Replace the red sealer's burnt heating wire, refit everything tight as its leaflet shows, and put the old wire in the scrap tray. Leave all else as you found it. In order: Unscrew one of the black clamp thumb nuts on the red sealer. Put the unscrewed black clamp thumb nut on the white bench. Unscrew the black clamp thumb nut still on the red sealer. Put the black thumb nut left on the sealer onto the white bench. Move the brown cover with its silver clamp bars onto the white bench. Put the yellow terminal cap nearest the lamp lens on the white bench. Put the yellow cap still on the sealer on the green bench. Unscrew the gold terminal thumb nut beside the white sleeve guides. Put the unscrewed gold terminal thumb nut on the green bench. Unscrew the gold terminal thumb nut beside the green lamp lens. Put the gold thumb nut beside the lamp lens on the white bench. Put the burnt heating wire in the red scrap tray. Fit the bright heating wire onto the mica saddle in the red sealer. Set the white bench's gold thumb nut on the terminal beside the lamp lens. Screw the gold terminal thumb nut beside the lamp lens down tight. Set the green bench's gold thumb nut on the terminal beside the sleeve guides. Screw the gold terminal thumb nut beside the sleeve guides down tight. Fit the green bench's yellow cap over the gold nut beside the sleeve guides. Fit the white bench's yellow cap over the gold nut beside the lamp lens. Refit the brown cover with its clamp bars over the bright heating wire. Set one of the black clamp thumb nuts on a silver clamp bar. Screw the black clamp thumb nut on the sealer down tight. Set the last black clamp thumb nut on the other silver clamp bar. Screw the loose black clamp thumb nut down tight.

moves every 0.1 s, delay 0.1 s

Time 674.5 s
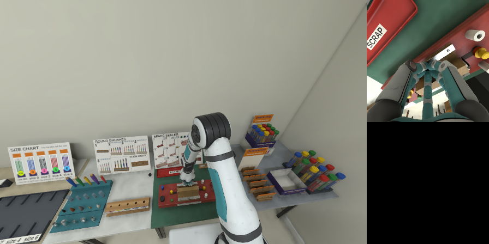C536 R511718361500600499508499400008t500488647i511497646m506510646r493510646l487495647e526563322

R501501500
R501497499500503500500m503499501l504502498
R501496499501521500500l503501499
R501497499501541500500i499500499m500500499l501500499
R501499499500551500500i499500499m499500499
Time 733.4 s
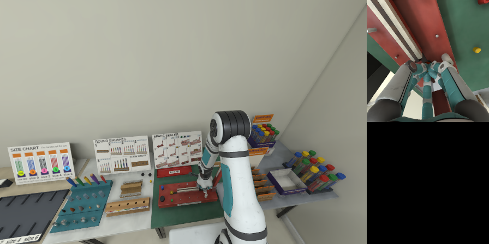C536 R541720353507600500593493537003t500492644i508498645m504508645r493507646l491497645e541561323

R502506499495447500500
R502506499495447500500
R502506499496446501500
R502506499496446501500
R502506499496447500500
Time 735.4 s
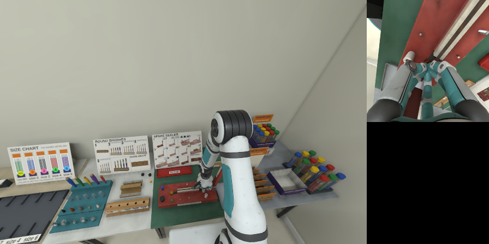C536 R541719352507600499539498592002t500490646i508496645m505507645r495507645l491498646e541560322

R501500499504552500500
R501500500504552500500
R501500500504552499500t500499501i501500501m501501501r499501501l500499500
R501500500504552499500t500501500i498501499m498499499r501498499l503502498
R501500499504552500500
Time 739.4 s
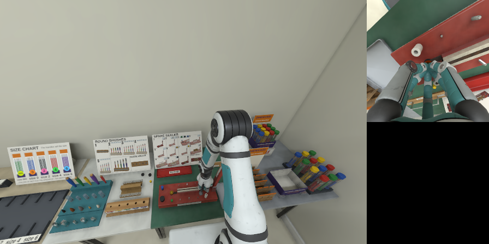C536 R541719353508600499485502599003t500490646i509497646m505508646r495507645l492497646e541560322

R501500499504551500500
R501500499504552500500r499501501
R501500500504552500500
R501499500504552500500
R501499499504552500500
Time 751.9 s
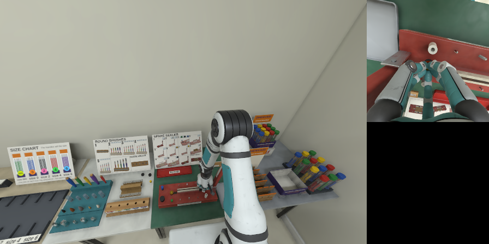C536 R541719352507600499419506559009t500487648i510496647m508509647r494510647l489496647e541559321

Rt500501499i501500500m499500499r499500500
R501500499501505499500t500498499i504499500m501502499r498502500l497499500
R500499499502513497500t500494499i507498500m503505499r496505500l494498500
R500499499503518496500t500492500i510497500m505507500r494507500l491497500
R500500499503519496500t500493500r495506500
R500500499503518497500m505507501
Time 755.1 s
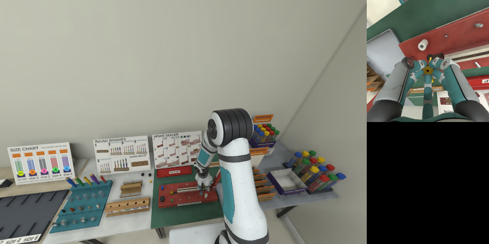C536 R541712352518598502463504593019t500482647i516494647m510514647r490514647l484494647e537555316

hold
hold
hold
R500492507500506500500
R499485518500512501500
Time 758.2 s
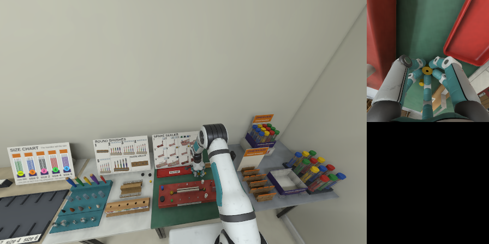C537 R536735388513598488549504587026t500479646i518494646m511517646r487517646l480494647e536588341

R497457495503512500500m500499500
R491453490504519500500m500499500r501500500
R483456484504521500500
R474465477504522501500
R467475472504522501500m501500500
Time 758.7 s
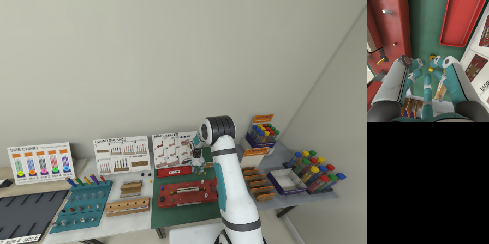C536 R531715384511599491568500573026t500479646i520494646m512517646r487517646l480494646e536570331

R464485469504522501500
R462493467503522501500
R462498466503522501500
R461499467503522501500
R461499467503523502500
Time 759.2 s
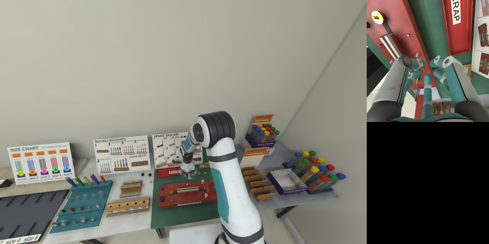C536 R512707368507600495592496540026t500479646i520494646m512517646r488517646l480494646e527560319

R461499467503523503500
R463499467503521503500
R466499469503520502500
R472499474502517502500
R479499481501513502500
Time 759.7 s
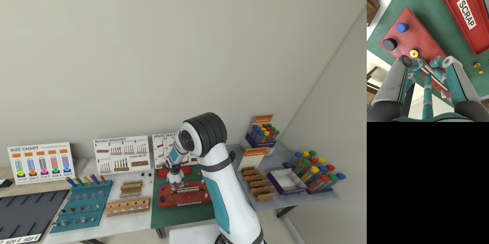C536 R491707351502600499600498500026t500479646i520494646m513517646r488517646l480494646e518556309

R487499489500508502500
R495499495500503501500
hold
hold
R501501499t500501500i499500500m499499500r501499500l501500500
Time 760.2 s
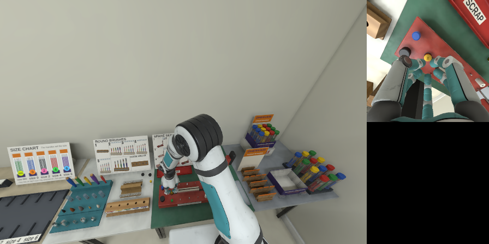C536 R485707345500600500599500487026t500479646i520494646m513517646r488517646l480494646e515556306

R501504499t500504500i496501500m497496500r503496500l504501500
R501506500t500508500i493502500m495494500r505494500l507503500
R501506500t500510500i491503500m496494500r503496500l507502500
R501507499t500504500i496502500m497496500r503496500
R501509499t500502500i497501500l503501500
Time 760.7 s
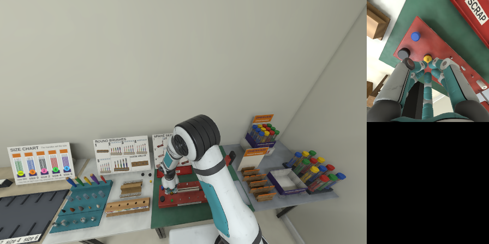C536 R485710346500600500599500487014t500486646i514495647m509512647r491512647l486495647e514557308

R501510499t500503498i495501497m497495497r504495497l505502497
R501510499t500501500i499500500m499499500r501498500l501501500
R501509499i498501499m499498499r501498499l502501499
R501509499t500502499i496501498m497497498r503496498l504501498
R501507499t500501500i499500500m499499500r501499500l501500500
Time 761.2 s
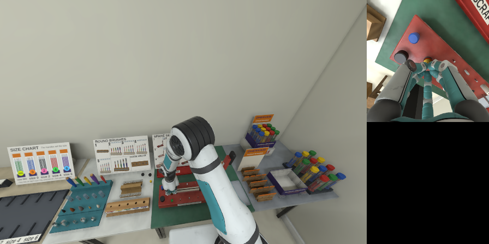C536 R485715345500600500599500487008t500488646i512496647m507510647r493510647l488496647e511561311

R501506499t500502500i497501499m498498499r502497499l503501499
R501506499t500503499i496502498m497497498r503496498l504502498
R501506500t500501500i499501500m499499500r501499500l501501500
R501508500t500501500i499500500l501501500
R501510499500497500500
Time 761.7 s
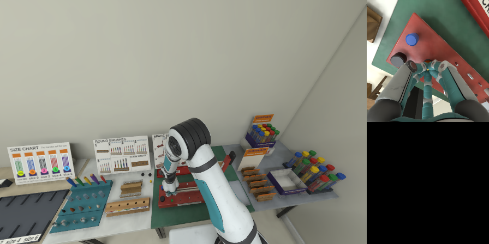C536 R485720345500600500599500487007t500489647i511497647m507510647r493509647l489496647e510563313

R501509499500478500500
R501509499500458500500i498500500l502501500
R501509499500448500500m499498499r501499499
R501509499500446500500l503501499
R502509499500446500500i497500499r501499499
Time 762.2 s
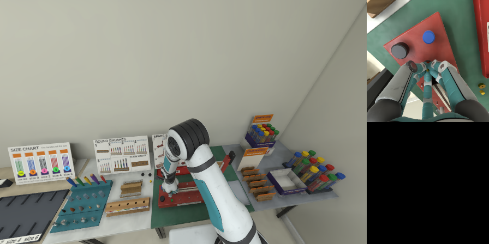C536 R484720346500600500593499537007t500489647i511497647m507510647r493509647l488496647e509564314

R502509499499446500500
R502509499499446500500l504501499
R502509499500446500500m500499500
R502509499500446500500
R501509500500446500500i496500499l505502499
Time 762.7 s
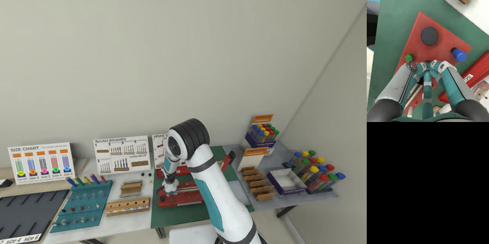C536 R484720346500600500520500598007t500489647i511497647m507510647r493509647l488496647e509564314

R501509500500446500500
R501509500500446500500r501499500
R501509500500446500500
R501509500500446500500i495500498l505503498
R501509500500446500500
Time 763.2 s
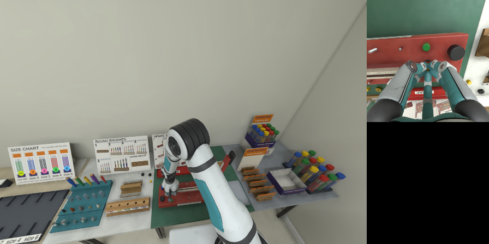C536 R484720346500600500429500571007t500488647i511497647m507510647r493509647l489496647e509564314

R501509499500446500500
R501509499500446500500i495500498
R501509499500446500500i494500498m498499499
R501509499499446500500l505504497
R501509499499445500500m498498499
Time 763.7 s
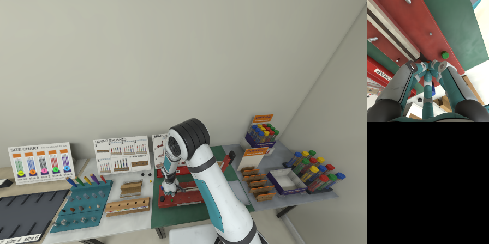C536 R484720346500600500402500480007t500488647i511497647m508509647r494509647l490495647e509564314

R501509499500445500500m498499499
R501509500500446500500i494500497l505504497
R501509500500446500500m499499499l503503498
R501509500500446500500l501501499
R501509499500446500500i494500498l500501500
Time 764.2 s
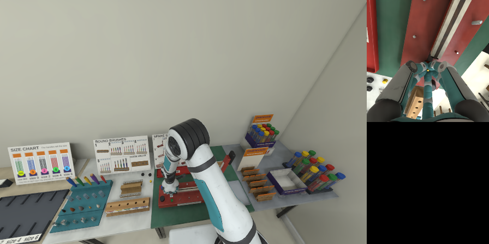C536 R484720346500600500464500407007t500488647i510497647m507510647r494509647l490496647e509564314

R501509500500446500500
R501509500500460500500m498498500
R501509500500481500500m499498500
hold
hold
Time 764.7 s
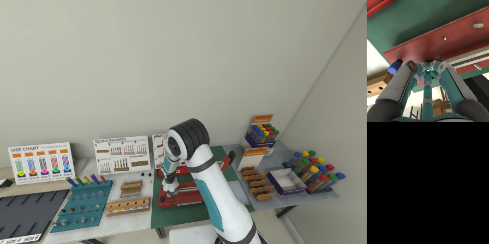C536 R484720346501600500537499407007t500488647i510497647m507510647r493509647l490496647e509564314

R501503499r501499499
R501498499500503501500
R501497500500521501500i498500499
R501497500501542500500i499500499r501499499
R501498499501552500500i500500499
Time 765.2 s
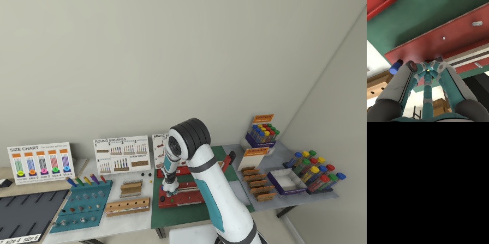C536 R485719346500600499526499403008t500488647i510496647m507510647r493510647l489496647e510563313

R501499498500553500500r501499500
R501499499500553500500m499499499
R501499500500553500500
R501499499500553500500
R501500499500553500500
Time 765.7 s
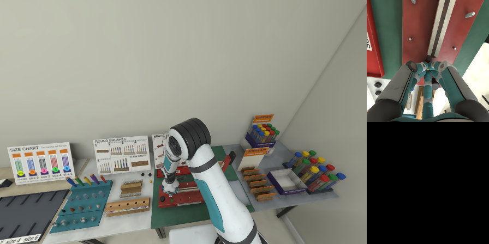C536 R485719346500600500434500424008t500488647i511496647m507510647r493510648l489496647e510563313

R501500499500553500500
R501499499500554500500
R501499499500554500500
R501499500500553500500
R501500500500553500500
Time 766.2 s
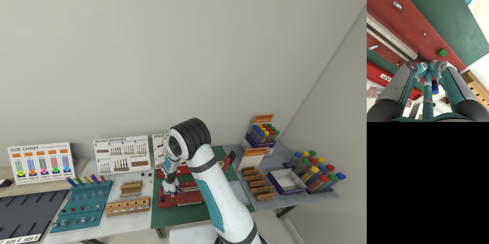C536 R485719345500600500401500514008t500488647i511496647m507510647r493510648l489496647e510563313

R501500499500553500500
R501499499500553500500
R501499499500553500500
R501499499501553500500
R501499499501553500500
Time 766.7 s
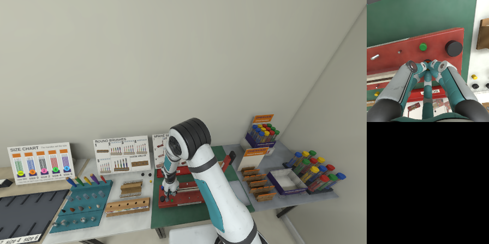C536 R485719345500600500457500590008t500488647i511496647m507510647r493510648l489496647e510563313

R501499499500554500500
R501500499500554500500
R501500500500553500500
R501499500500553501500
R501499499500553501500
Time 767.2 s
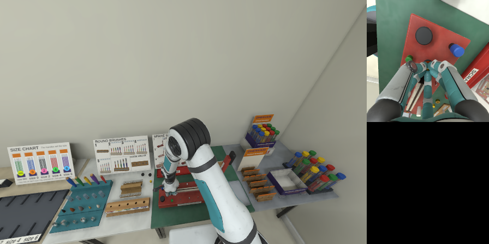C536 R485719346501600500552500585008t500488647i511496647m507510647r493510648l489496647e510563313

R501499499500553500500
R501499499500553500500
R501499499500553500500
R501502499500540500500
R501508499500518500500
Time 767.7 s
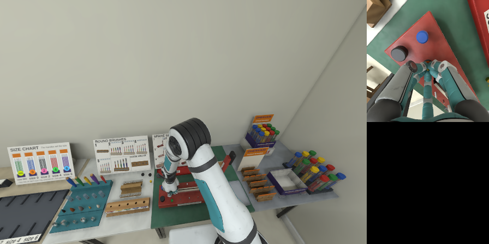C536 R485719345500600500600500503008t500488647i511496647m507510647r493510648l489496647e510563313

R501508499501491500500
R501508500501465500500
R501507500500450500500m499498499r501499499
R501507500500446500500m498498499
R501507500500445500500l502501499
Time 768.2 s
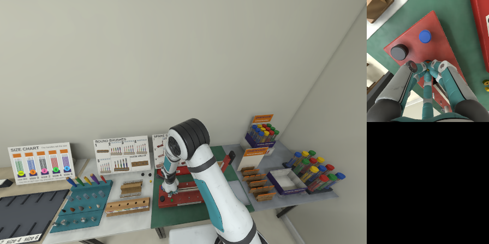C536 R484720346500600500596500529008t500488647i511496647m507510647r493509647l489496647e509564314

R501507500500445500500r502498499
R501507499500445500500r501499500l502502499
R501507499500445500500m498497499l503502499
R501507499500445500500r502499499
R501507499499445500500l503503499
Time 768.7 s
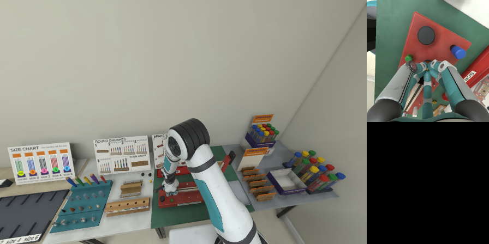C536 R484720346500600501528499596007t500488647i511496647m507509647r493509647l489496647e509564314

R501507499499446500500
R501507499499446500500m498497499r501499500l504503499
R501507499500445500500i499501500r501500500l504504499
R501507499500445500500
R501507499499445500500
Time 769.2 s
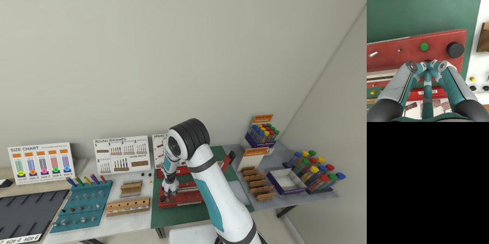C536 R484720346500600501435500576007t500488648i511496647m507509647r493509647l489495647e509564314

R501508499499445500500
R501508499500445500500i498501499m497497498l504505498
R502508499500445500500
R502508499499445500500i497502499
R501508499499446500500l504505498
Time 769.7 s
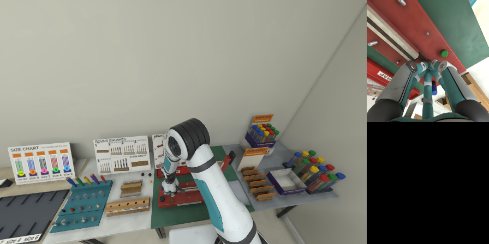C536 R484720346500600501401500487007t500488648i511496647m507509647r493509647l490496647e509564314

R501508499500446500500m496497498
R502508499500445500500l503506498
R502508499500445500500i496501499m496496498
R501508499500445500500i497501499l503505497
R501508499500445500500i498500499r501498499
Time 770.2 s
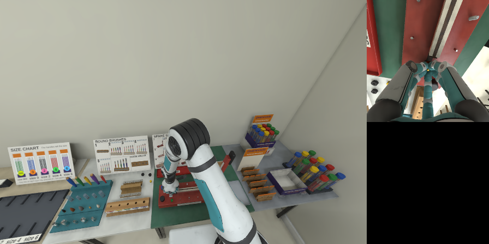C536 R484720346500600500456500410008t500488647i511497647m507509647r493510647l490497647e509564314

R501508499500445500500l502502498
R501507500500452500500m497496497l501500499
R501507500500472500500l501500500
Ri499500500r502498499
R501507500501497501500i499500500m499498499r503498499
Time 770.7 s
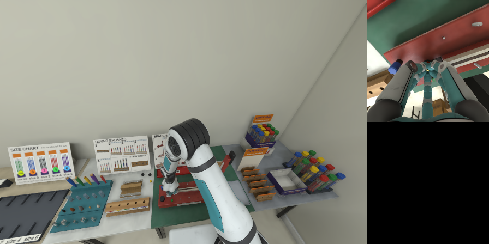C536 R484720346501600499536499407007t500488647i511497647m506509647r492509647l490497647e509564314

Rm499500500
R501507500500499500500m500501500
hold
Ri498499500r503497499
R501506499
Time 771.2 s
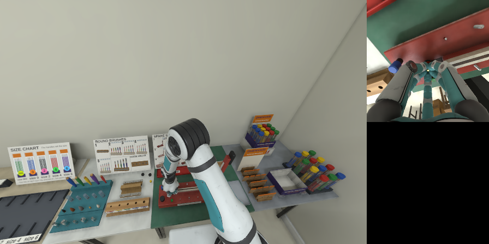C536 R484720346500600500538500407007t500489647i511497647m507509647r493510647l490497647e509564314

R501501499r504497499
R502497500500506500500r504497499
R502497500500526500500i498499499r502498499
R501498499500544500500i499500499r500499499l501500499
R501499499501552500500m499499500
R501499499501553500500
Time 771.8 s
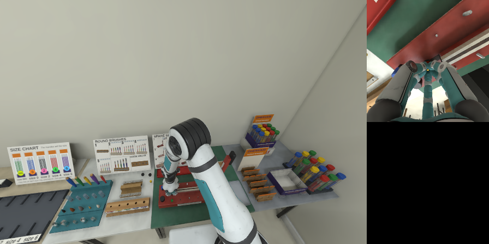C536 R485719346500600499504499400008t500488647i511496647m507509647r494510648l489496647e510563313

R501499499500553500500
R501499499500553500500
R501499500500553500500
R500499499500553500500
R501499499500554500500
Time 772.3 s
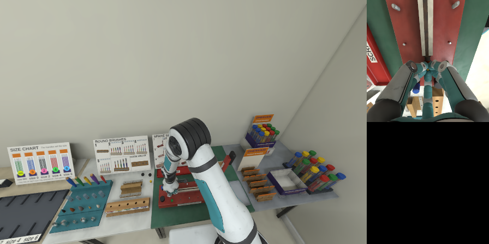C536 R485719346500600500419500442008t500488647i511496647m507510647r493510647l489496647e510563313

R501500499500554500500
R501500500501553500500
R501499500501553500500
R501499499500553500500
R501499499500553501500
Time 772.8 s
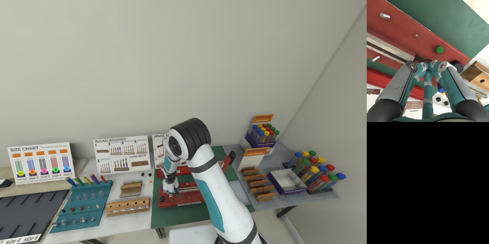C536 R485719346500600500407500537008t500488647i511496647m507510647r493510647l489496647e510563313

R501499499500553501500
R501499499500553500500
R501500499500553500500
R501500499500554500500
R501499499500554500500
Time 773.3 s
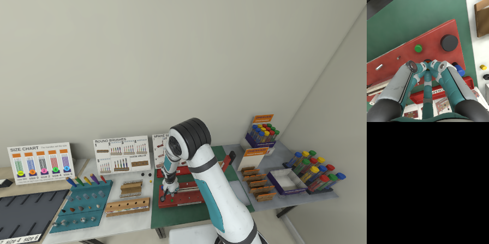C536 R485719346500600500479500598008t500488647i511496647m507510647r493510647l489496647e510563313

R501499499500553500500
R501499499500553500500
R501499500500553500500
R501499500500553500500
R501499499501553500500
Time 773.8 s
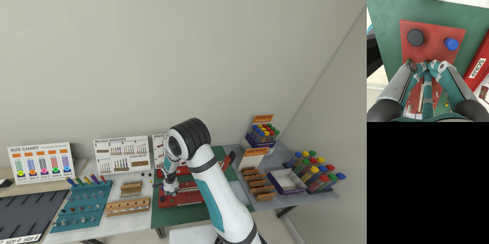C536 R485719346500600500571500571008t500488647i511496647m507510647r493510647l489496647e510563313

R501499499501554500500
R501500499500552500500
R501504499500535500500
R501508499
R501507499500485500500
